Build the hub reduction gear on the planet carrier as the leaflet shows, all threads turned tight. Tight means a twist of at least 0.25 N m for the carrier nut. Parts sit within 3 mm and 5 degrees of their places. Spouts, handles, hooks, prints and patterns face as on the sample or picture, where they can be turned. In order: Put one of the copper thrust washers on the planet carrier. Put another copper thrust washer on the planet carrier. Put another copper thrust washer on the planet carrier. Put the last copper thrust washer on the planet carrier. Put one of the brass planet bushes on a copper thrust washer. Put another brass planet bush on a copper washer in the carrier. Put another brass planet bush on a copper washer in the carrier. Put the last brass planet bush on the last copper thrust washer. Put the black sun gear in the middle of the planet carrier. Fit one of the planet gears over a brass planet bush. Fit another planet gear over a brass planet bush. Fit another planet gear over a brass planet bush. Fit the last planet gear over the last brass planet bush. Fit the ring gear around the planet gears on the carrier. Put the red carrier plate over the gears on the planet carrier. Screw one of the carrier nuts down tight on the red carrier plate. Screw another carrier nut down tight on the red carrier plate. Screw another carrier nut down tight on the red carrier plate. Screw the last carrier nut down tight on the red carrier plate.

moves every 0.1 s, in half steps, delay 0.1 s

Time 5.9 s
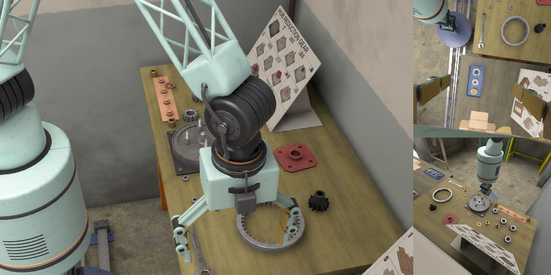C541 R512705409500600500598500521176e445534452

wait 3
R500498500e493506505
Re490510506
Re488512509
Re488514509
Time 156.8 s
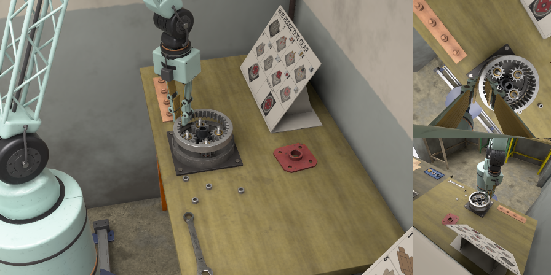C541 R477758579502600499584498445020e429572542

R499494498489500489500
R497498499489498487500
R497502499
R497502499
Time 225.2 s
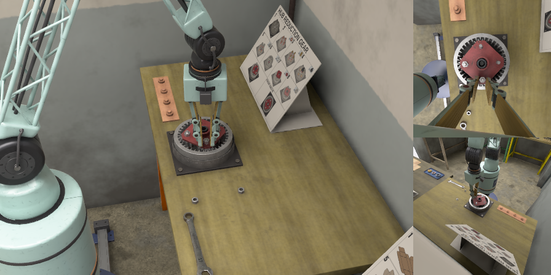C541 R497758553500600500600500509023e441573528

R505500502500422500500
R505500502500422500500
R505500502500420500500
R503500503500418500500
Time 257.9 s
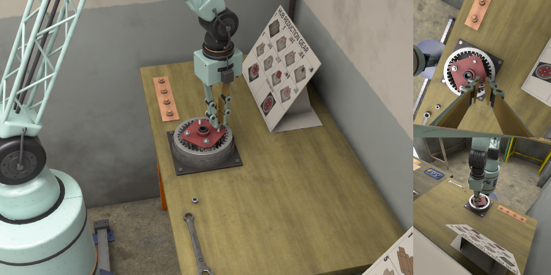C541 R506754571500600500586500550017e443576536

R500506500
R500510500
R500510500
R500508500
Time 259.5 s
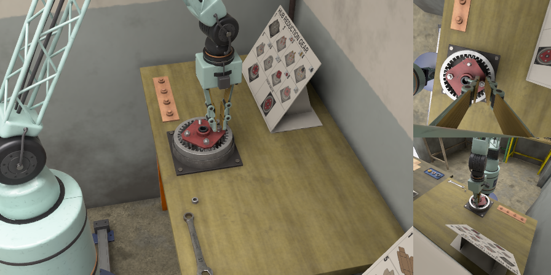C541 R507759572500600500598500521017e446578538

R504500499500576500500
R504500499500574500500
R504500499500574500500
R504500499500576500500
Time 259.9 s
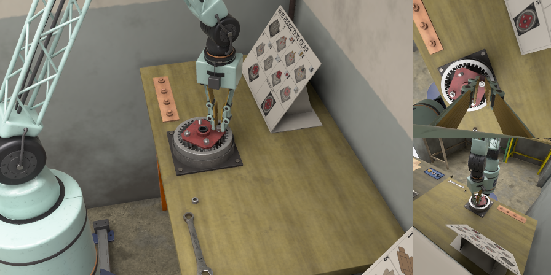C541 R507758571500600500593500463017e447578538

R501500497500576500500
R501500497499576498500
R501500497500576500500
R501500497500576500500
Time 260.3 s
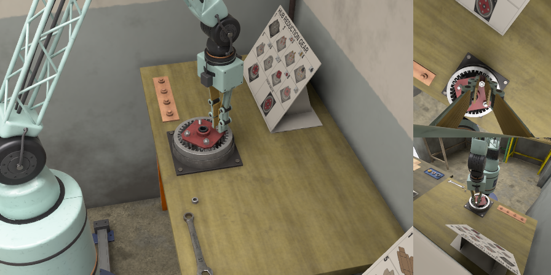C541 R508759571500600500557500418017e447578538

R503500497500576500500
R501500497500576500500
R500500496500576500500
R499500496500576500500
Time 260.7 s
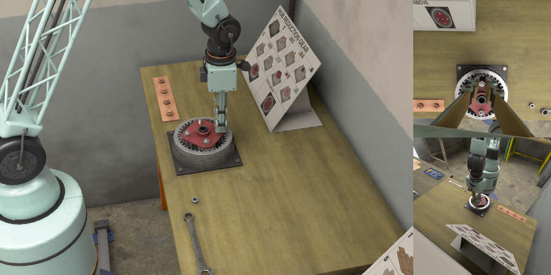C541 R508759570500600500501500400017e447578537

R499500496500576500500
R499500498500576500500
R499498496500576500500
R497498497500576500500
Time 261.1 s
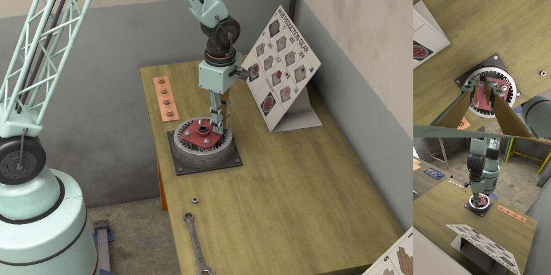C541 R508759570500600500445500416017e447578537

R497498499501576502500
R497498499501576502500
R497498499500576500500
R497498499500570500500
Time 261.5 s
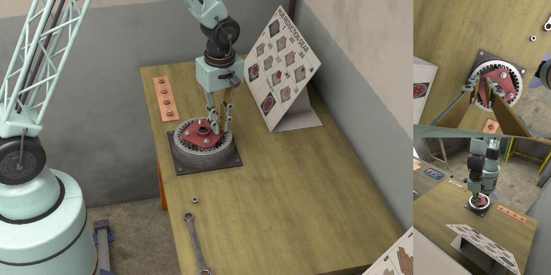C541 R507759569500600500408500461017e447578537

R498498501500542500500
R500498500500514500500
hold
hold
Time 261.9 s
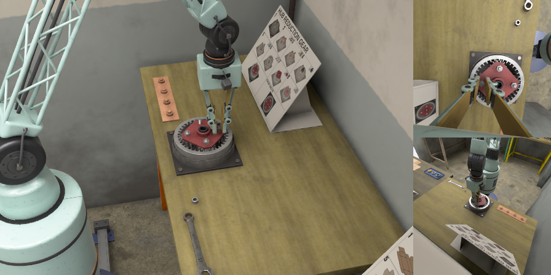C541 R507759569500600500401500487017e447578537

R500498500500500500510
R500498500500492500506
R504498499500464500500
R505500496500436500500
R506502498500424500500
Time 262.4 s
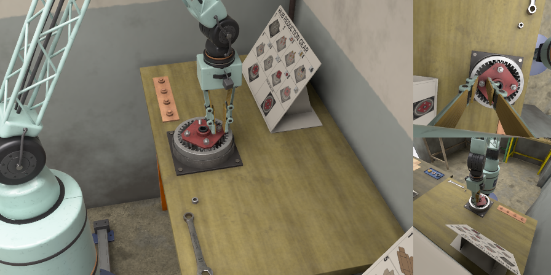C541 R507758569500600500403500475027e447578537

R505500502500420500500
R504500505500418500500
R501500504500418500500
R501500504500418500500
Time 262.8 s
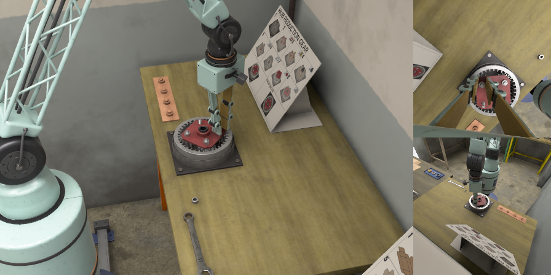C541 R508759569500600500435500424023e447578537

R502500506500420500500
R502500506500420500500
R500500506500420500500
R500500504500418500500
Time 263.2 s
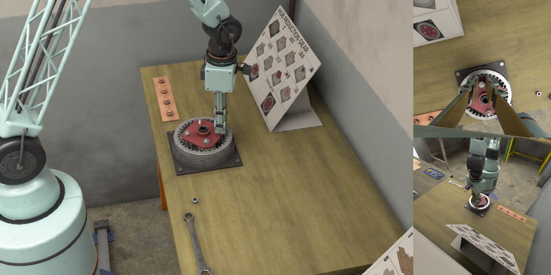C541 R509759570500600500492500400023e448579537

R498500505500418500500
R498500505500420500500
R498500505500420500500
R497500503500420500500
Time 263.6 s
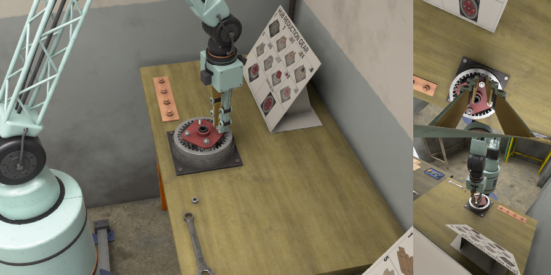C541 R508759571500600500552500415023e448579538

R495500504500420500500
R494500502500418500500
R496500501500418500500
R496500500500420500500
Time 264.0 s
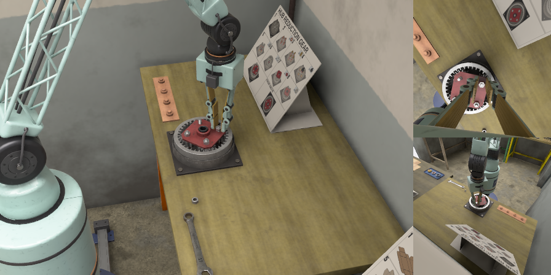C541 R508759572500600500592500462023e447579538

R495500498500426500500
R497500497500450500500
R499500498
R500500500500498500500
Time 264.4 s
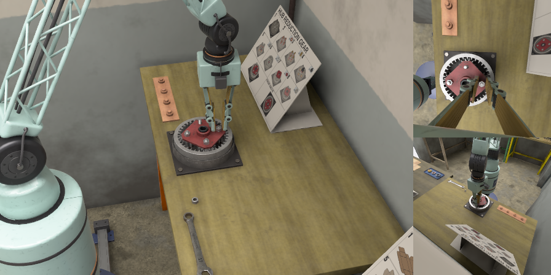C541 R507759572500600500599500513023e446578538

hold
R500500500500500500489
hold
hold
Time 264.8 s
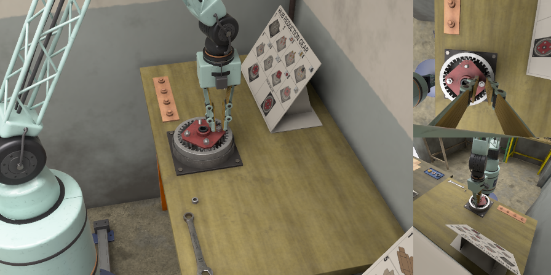C541 R507759572500600500599500515020e446578538

hold
hold
hold
R500500500500504500500
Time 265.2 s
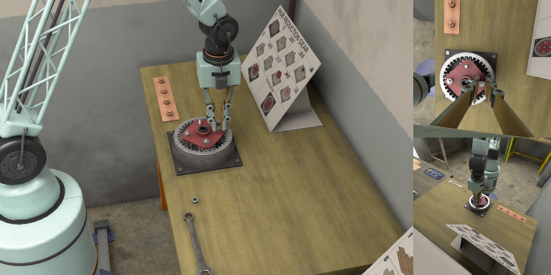C541 R507759572500600500599500515017e446578538

R502500499500530500500
R504500499500560500500
R504500499500578500500
R504500499500582500500
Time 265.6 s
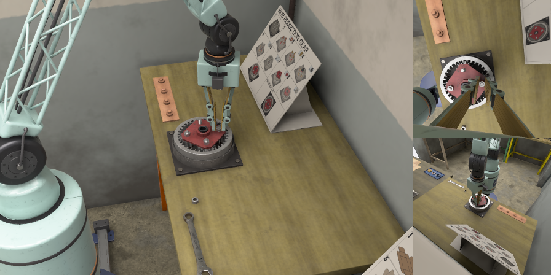C541 R507759572500600500599500483017e447578538

R504500499500582500500
R503500497500580500500
R503500497500580500500
R503500497500582500500
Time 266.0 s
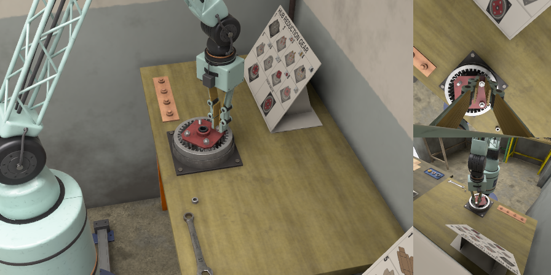C541 R508759571500600500570500428017e447579538

R503500497500582500500
R500500496500580500500
R500500496500582500500
R500500496500582500500
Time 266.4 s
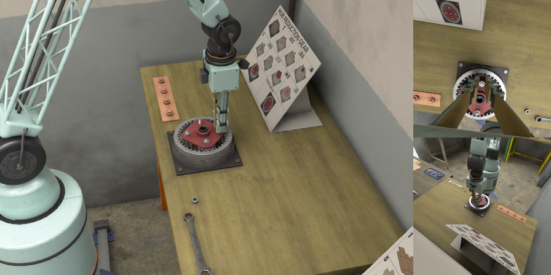C541 R508759570500600500514500401017e447578537

R500500496500580500500
R499500496500580500500
R499500496500582500500
R499500496500582500500
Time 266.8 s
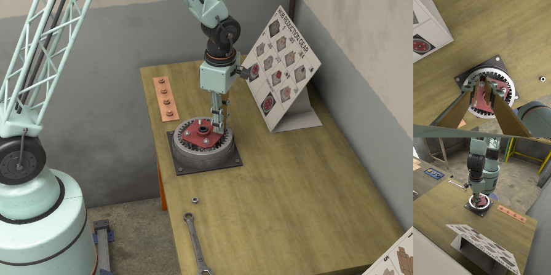C541 R508759570500600500453500412017e447578537

R497500497500582500500
R497500497500582500500
R497500499501580502500
R497500499501576502500
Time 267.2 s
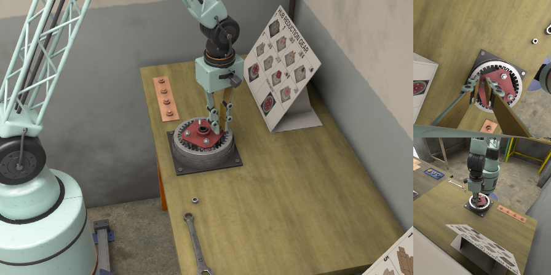C541 R507759569500600500410500457017e447578537

R497500499500552500500
R500500500500522500500
R500500500
hold
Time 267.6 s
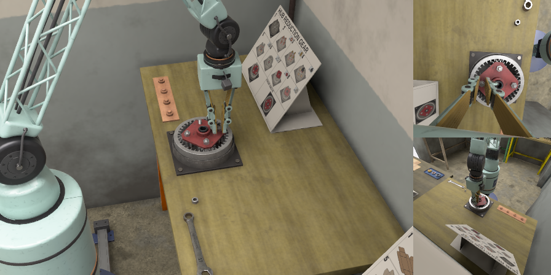C541 R507759569500600500401500488017e447578537

R500500500500500500510
R500500500500500500506
R500500500500496500500
R502500499500474500500
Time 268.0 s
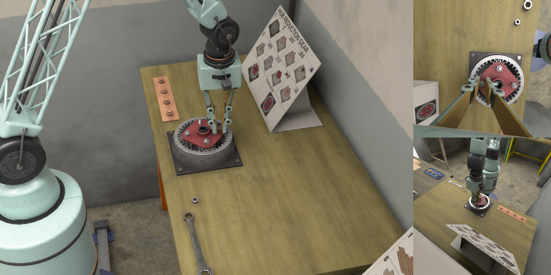C541 R507759569500600500401500487021e447578537

R505500496500444500500
R506500498500426500500
R505500502500420500500
R504500505500418500500
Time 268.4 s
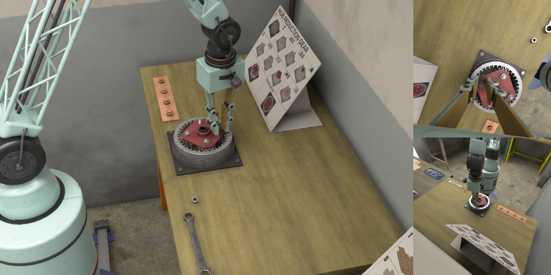C541 R508759569500600500416500446023e447578536

R503500503500418500500
R503500503500420500500
R502500506500420500500
R502500506500420500500
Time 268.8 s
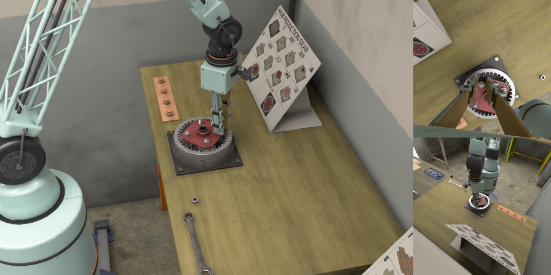C541 R509759569500600500464500407023e448579537

R500500506500418500500
R500500504500418500500
R500500504500420500500
R498500505500420500500
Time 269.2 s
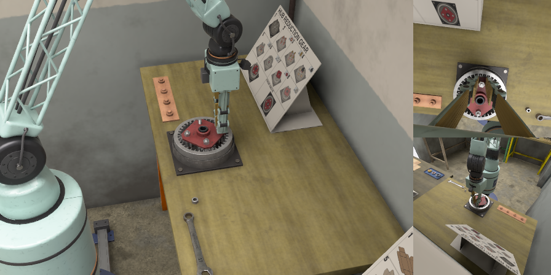C541 R509759571500600500526500403023e448579538

R498500505500420500500
R497500503502420499500
R497500503502418499500
R495500504500418500500
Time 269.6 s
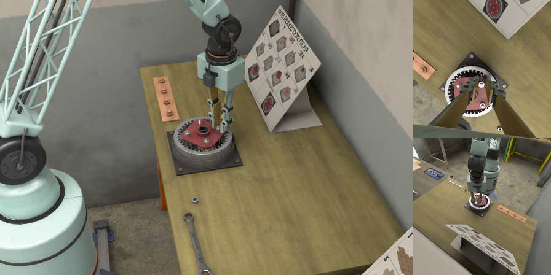C541 R508759572500600500577500437023e448579538

R494500502500420500500
R494500500500420500500
R495498498500422500500
R497500497500440500500
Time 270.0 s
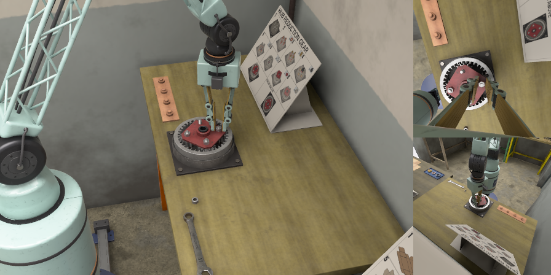C541 R507759572500600500600500494023e447579538

R499500496500472500500
R500500500
hold
hold
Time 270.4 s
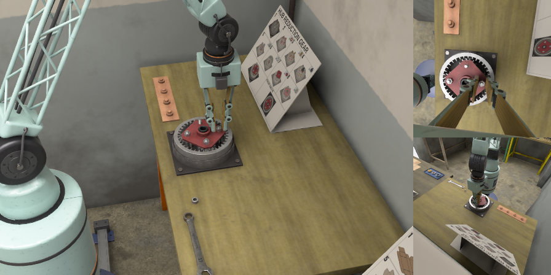C541 R507759572500600500599500514023e447578538

R500500500500502500489
hold
R500500500500500500500
hold
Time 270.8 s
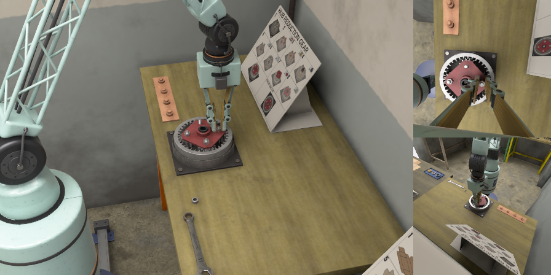C541 R507759572500600500599500513017e447578538

hold
hold
R502500499500518500500
R503500501500552500500
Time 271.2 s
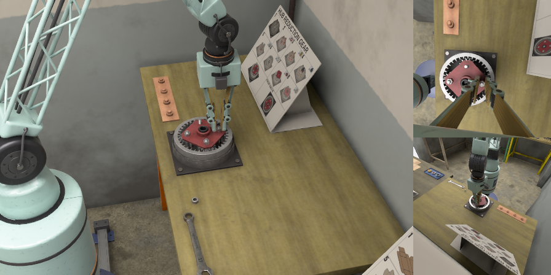C541 R507759572500600500599500511017e447578538

R504500500500574500500
R504500499500580500500
R504500499500582500500
R504500499500582500500
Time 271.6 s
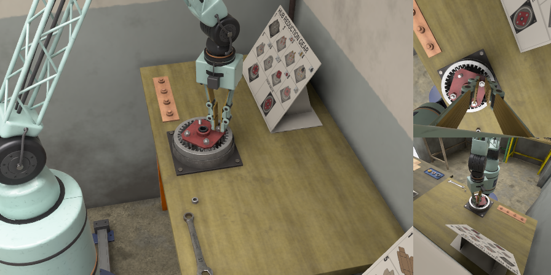C541 R507759572500600500590500457017e447578538

R503500497500582500500
R503500497500580500500
R503500497500580500500
R501500497500582500500
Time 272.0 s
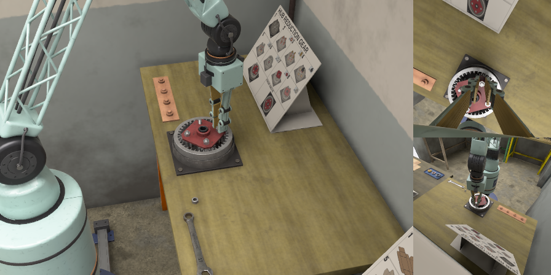C541 R508759571500600500548500412017e447579538

R500500496500582500500
R500500496500580500500
R500500496500580500500
R499500496500582500500
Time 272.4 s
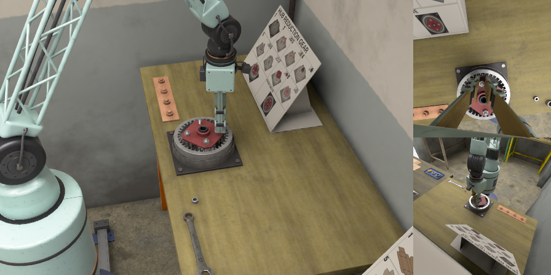C541 R508759570500600500487500401017e448579537

R499500496500582500500
R499500496500580500500
R497500497500580500500
R497500499500582500500
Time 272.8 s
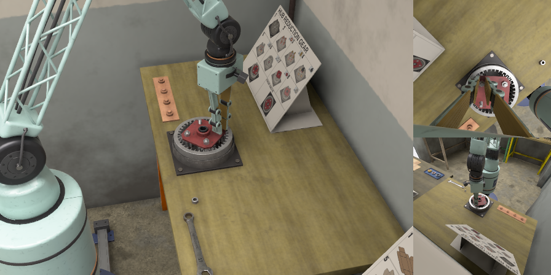C541 R508759569500600500431500428017e447578537

R497500499500580500500
R497500499500578500500
R497500499500562500500
R498500501500532500500
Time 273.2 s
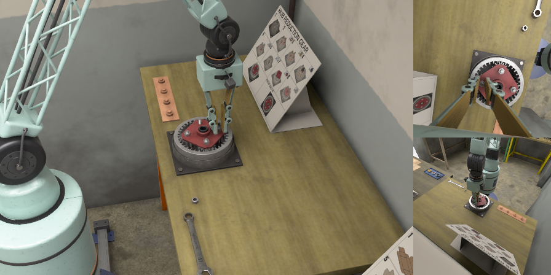C541 R507759569500600500402500479017e447578537

R500500500
hold
hold
R500500500500498500510
R500500500500494500506
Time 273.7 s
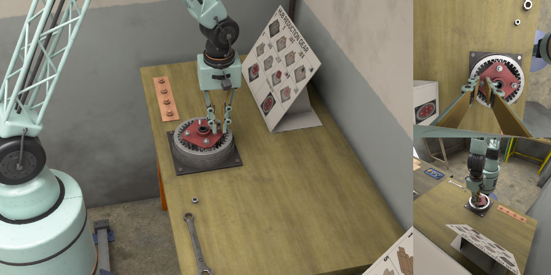C541 R507759569500600500401500487017e447578537

R504500499500466500500
R506500498500436500500
R506502498500422500500
R504500500500420500500
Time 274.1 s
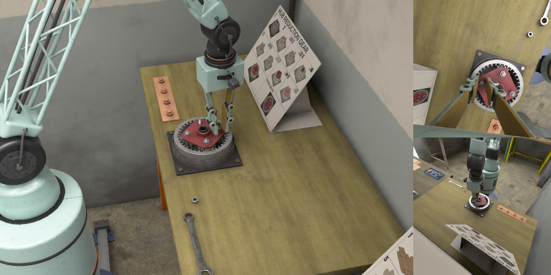C541 R508759569500600500410500456023e447578537

R504500505500420500500
R502500506500418500500
R502500506500418500500
R502500506500420500500
